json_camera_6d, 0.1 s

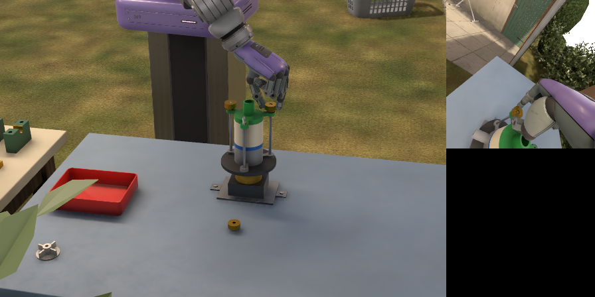R 94 -92 1358, 2 88 47, 94 15 -31, 1, tips 15 33 121, 16 66 123, 7 32 70, -8 29 64, -17 31 57. Base. Camera 1561, -2 -88 -47
{"arm": {"position": [0.094, -0.092, 1.358], "rotation": [0.344, -0.452, 0.823, 0.939, 0.146, -0.312], "gripper": 0.001, "thumb": [0.015, 0.033, 0.121], "index": [0.016, 0.066, 0.123], "middle": [0.007, 0.032, 0.070], "ring": [-0.008, 0.029, 0.064], "little": [-0.017, 0.031, 0.057]}, "base": [0.000, 0.000, 0.000]}

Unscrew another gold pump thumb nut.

{"arm": {"position": [0.095, -0.092, 1.358], "rotation": [0.416, -0.439, 0.796, 0.909, 0.181, -0.376], "gripper": 0.000, "thumb": [0.016, 0.033, 0.121], "index": [0.015, 0.066, 0.123], "middle": [0.007, 0.032, 0.070], "ring": [-0.008, 0.028, 0.064], "little": [-0.017, 0.031, 0.058]}, "base": [0.000, 0.000, 0.000]}
